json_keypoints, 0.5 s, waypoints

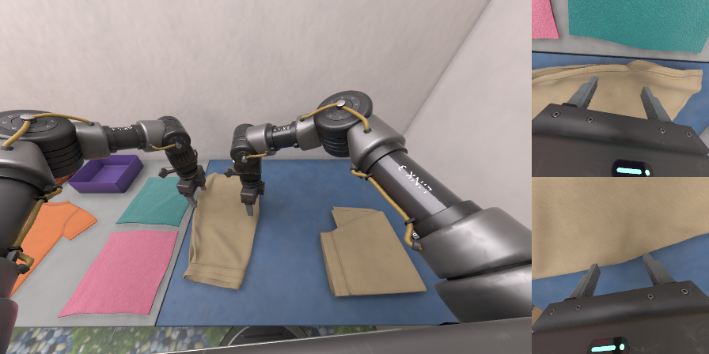R 533 14 70, -1 0 -100, 97 -24 -1, 76. L 586 227 71, 0 0 -100, 97 -24 0, 76. Base. Camera 131 -6 626, 70 -5 -72, -7 -100 0
{"right": {"points": [534.0, 14.3, 190.2, 486.4, 25.4, 70.5, 579.9, 2.4, 69.9]}, "left": {"points": [585.2, 227.0, 190.6, 632.6, 215.8, 70.7, 538.9, 238.6, 70.4]}, "base": [0.0, 0.0, 0.000]}

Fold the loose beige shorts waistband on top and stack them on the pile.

{"right": {"points": [534.1, 15.5, 148.3, 486.7, 26.6, 28.5, 580.3, 3.7, 28.1]}, "left": {"points": [585.0, 225.5, 147.9, 632.4, 214.3, 28.1, 538.8, 237.1, 27.6]}}
